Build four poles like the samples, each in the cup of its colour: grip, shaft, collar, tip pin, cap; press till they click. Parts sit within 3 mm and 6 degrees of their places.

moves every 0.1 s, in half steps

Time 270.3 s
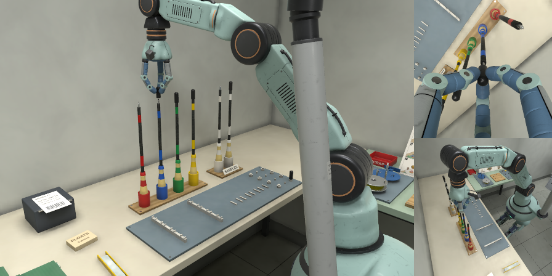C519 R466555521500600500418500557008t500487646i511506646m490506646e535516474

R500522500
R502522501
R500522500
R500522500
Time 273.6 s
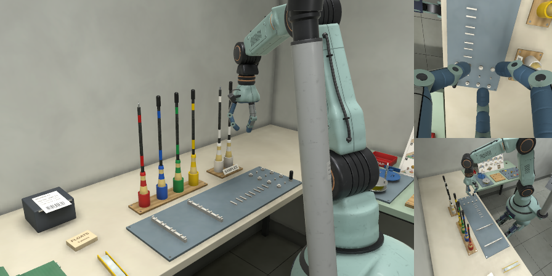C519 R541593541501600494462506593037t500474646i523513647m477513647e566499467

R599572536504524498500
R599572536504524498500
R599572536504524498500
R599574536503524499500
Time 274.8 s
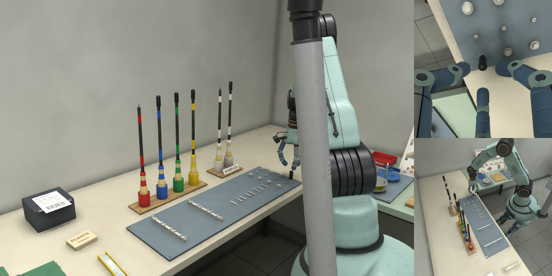C519 R587633556500600500501500600037t500474646i523513647m477513647e576511493

R500500500500500500500
hold
hold
R497512501t500504500i496498500m504498500
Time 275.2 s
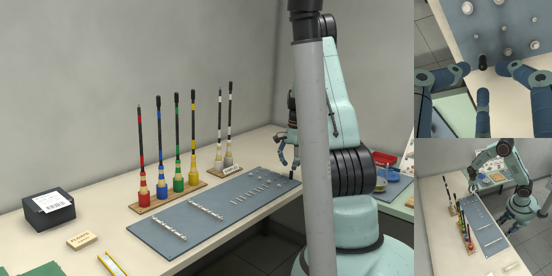C519 R587633557500600500501500600037t500474646i523513647m477513647e576511494

R497524501t500507498i491494496m510494496
R499530502t500504501i497498500m503498500
R500530500t500509497i488493495m512493495
R498526499t500498501i502501501m498501501
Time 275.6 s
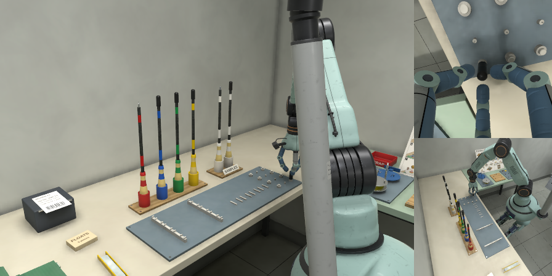C519 R587639556500600499501501600018t500482645i514508644m486508645e576514497

R500520500t500498500i502502501
Rt500496502
hold
R500500500
hold
Rt500506500i497498501m503498501
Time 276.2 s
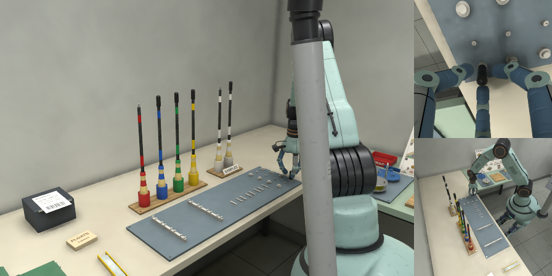C519 R587641556500600500501500600027t500478647i518511646m482510646e576515498

hold
Ri496497500m504498500
Rt500506500i495497500m505497500
Rt500505500i495497500m505497500
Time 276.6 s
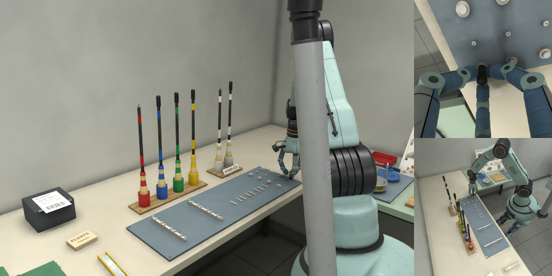C519 R587641556500600500501500600017t500484647i515509647m485508647e576515498

Rt500505500i495497500m505498500
Rt500501500i495497500m503499500
Rt500503498i497498498m503498498
Rt500506497i493496496m507495496
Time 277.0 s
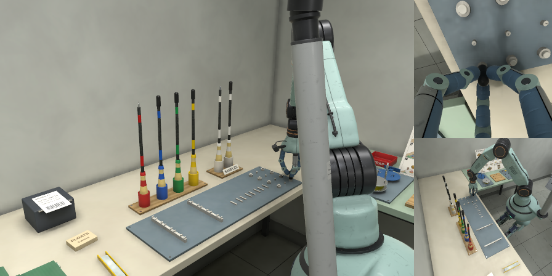C519 R587641556500600500501500600011t500487647i512507648m487507648e576515498

Rt500507496i493496495m508495495
hold
Rt500506497
hold
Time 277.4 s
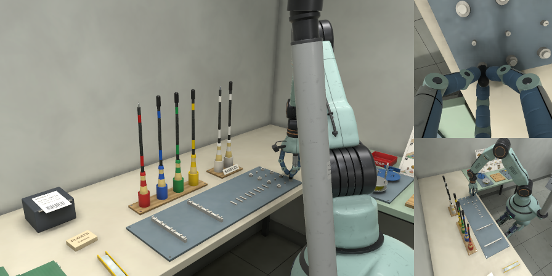C519 R587641556500600500501500600010t500488646i511507646m488507647e576515498

hold
R501480498t500509496i490494494m511493494
R499462497t500510495i488493493m513492493
R484454492500496500500
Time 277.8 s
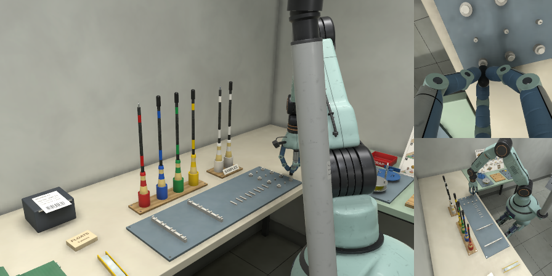C519 R586636556500600500501500600009t500488646i511506646m488506647e576513496

R466450486497490501500
R443442478496484499500
R425436471496480499500t500511495i487493493m513492492
R413432465496476499500t500510495i488493493
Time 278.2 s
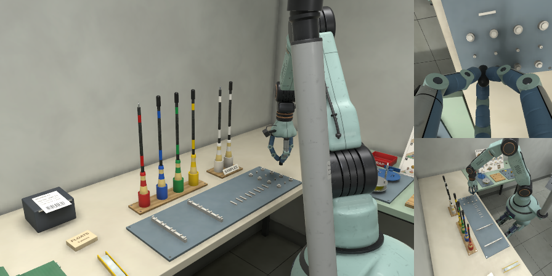C519 R573623551501600498488502599009t500488646i511507646m489506646e571507486

R408432461494474501500t500511494i486492492m514492491
R405432462494474501500t500513493i484491490m516491490
R404432463496476502500t500514492i483490489m517490489
R402432462496474502500t500514493
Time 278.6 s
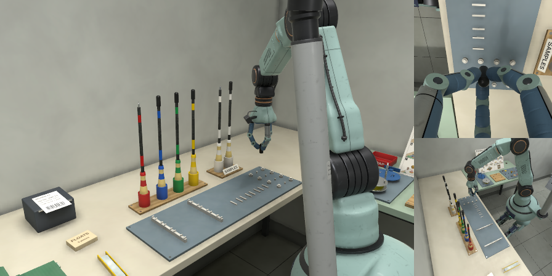C519 R552608543502600495469505595008t500489646i511507646m489506646e567501474

R405434462496474502500i483489489
R404436463496476502500
R402434462496476502500
R402434462496476502500
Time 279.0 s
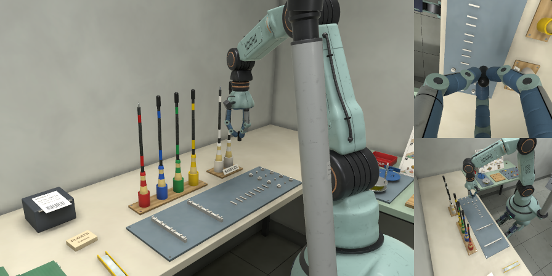C519 R530593534502600494452507587008t500489646i511507646m489506646e565499466

R402434462499476502500
R402436462499478502500
R401434461498478503500
R402434462499478502500
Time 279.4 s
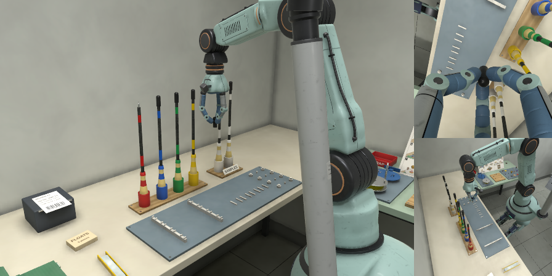C519 R509579526503600494437507577008t500489646i511507646m489506646e562499464

R404436463499480502500
R402436462501482503500
R399438463501482503500i483488489m517491490
R399438463501480503500
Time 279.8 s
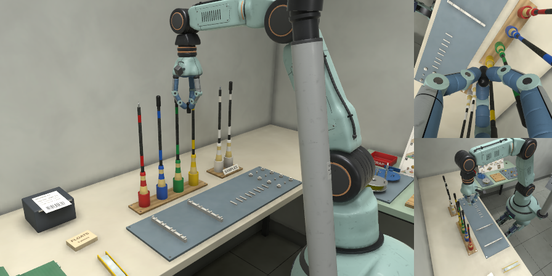C519 R490566519503600495428506569008t500489646i511507646m489506646e554502466

R399440463502480504500
R398442465504480505500
R399446467504480505500
R407458473505480506500
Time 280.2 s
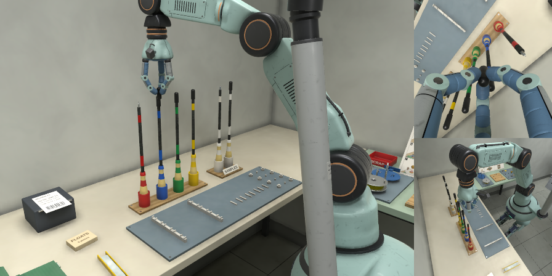C519 R465552511501600498417501556008t500489646i511507646m489506646e539510469

R416470477507482507500
R436486483505486506500
R456504490504490505500
R478516497502494504500
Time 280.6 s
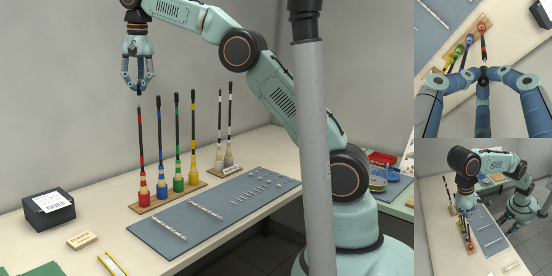C519 R453550508497600502412496548008t500489646i511507646m489506646e527520470

R493520500t500510495i488491493m512494494
R499514502
hold
Rm512494493
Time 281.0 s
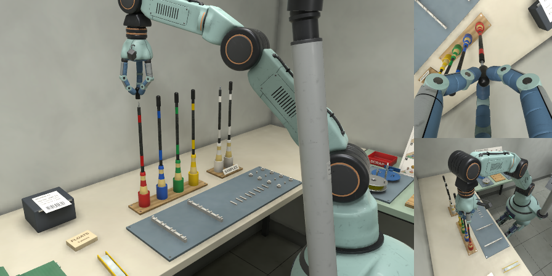C519 R452552508496600503412496547009t500489646i511507647m489506646e528519469

hold
R502500501498500499500
R502508501498500496500
R502518501495500494500
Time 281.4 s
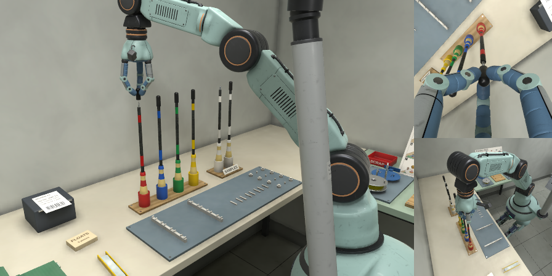C519 R453554508498600501412498547009t500489646i512506647m489507646e527520470

R500522500
R500522500
R501522498
R500522500
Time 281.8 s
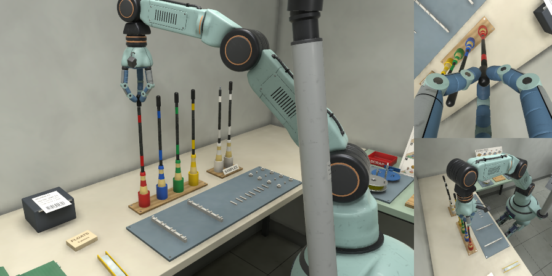C519 R453559508499600500412500547009t500489646i512506647m489507646e528519470

R499522502
R500522500
R500522500t500511494i484491490m512492493
R500510500t500510495i486492492m510493495
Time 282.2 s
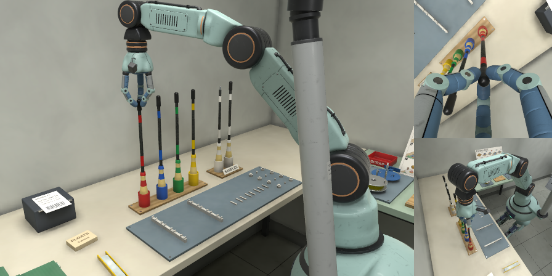C519 R453562508499600500412499547008t500489646i512506647m490507646e529518470

R499510502t500511494i484491490m511492493
Rt500513494i483491490m513491492
Rt500514492i481490488m515490490
Rt500514493
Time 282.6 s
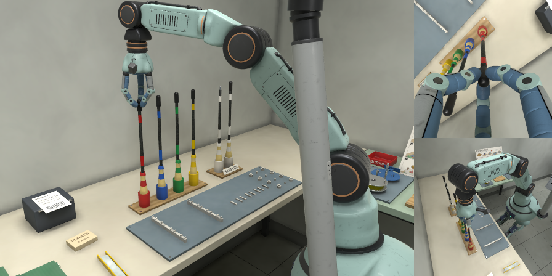C519 R453562508499600500412499547008t500489646i511506646m490506646e529518470

Rt500510495i486492492m512492493
R500502500t500503499i495497498m504497498
R502498501t500499500i501500500m499501500
R502498501t500497500i503501500m497502500
R500496500t500495500i504502500m496502500
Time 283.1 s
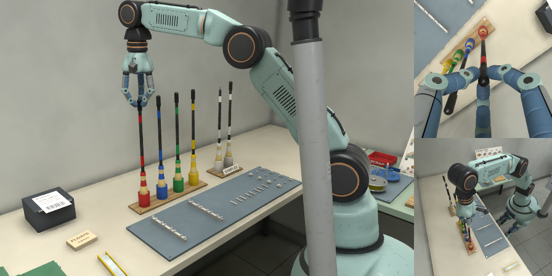C519 R453562508499600500412500547012t500487646i513507647m488507646e529518470

R500486500t500482500i514509500m485509500
R500476500t500475500i520513500m480511501
R500470500t500480500i517510500
R501466498t500490500i510506500
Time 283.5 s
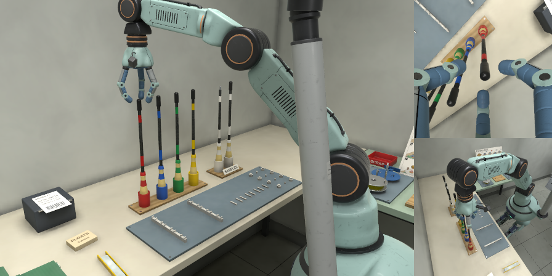C519 R453557508499600500412499547052t500464647i529517647m471517647e528519470

R511470495
R522474489498500499500
R537476482
R546476476499500497500
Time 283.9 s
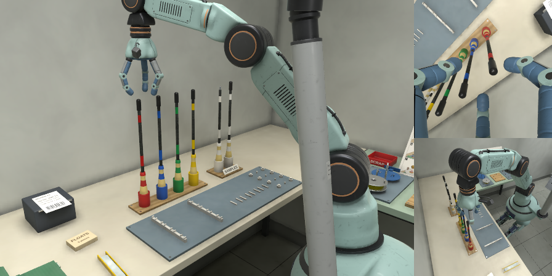C519 R458551506500600499412500547060t500462647i533519647m467519647e532515469

R555476472
R560478468
R564480466
R564482466
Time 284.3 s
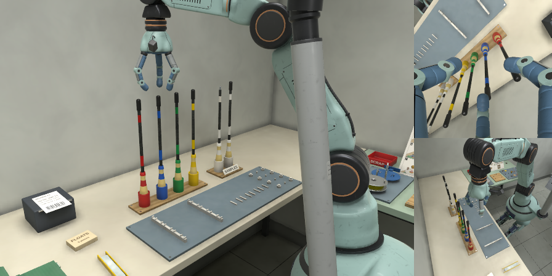C519 R469547500500600499412501547060t500462647i533519647m467519647e546504462

R562484470
R559486470500500500500
R552488473
R543490479500500500500
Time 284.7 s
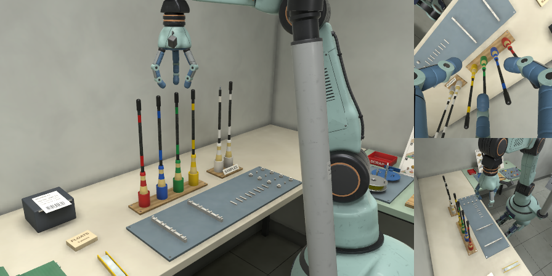C519 R483543492500600500412500547060t500462647i533519647m467519647e560497456

R533492484
R522494489
R512498493
R502500497500500500500
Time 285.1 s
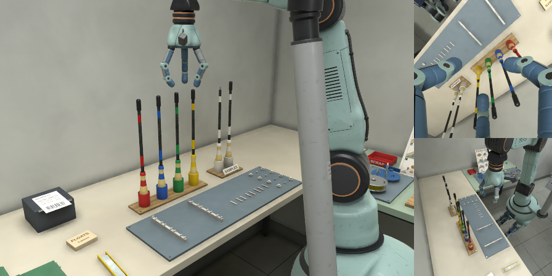C519 R489542489500600500412500547060t500462647i533519647m467519647e566495453

hold
R499500502
hold
hold
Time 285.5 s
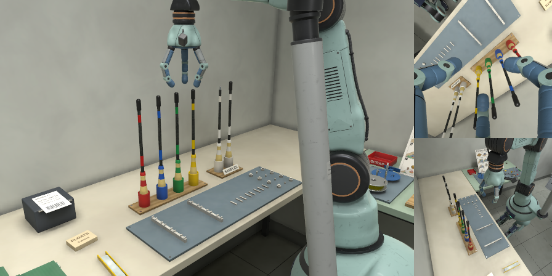C519 R489542489500600500412500547060t500462647i533519647m467519647e566495453

hold
hold
hold
hold
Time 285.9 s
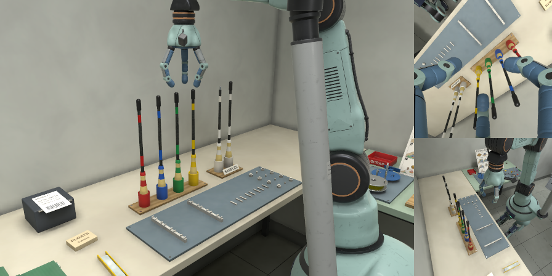C519 R489542489500600500412500547060t500462647i533519647m467519647e566495453

done
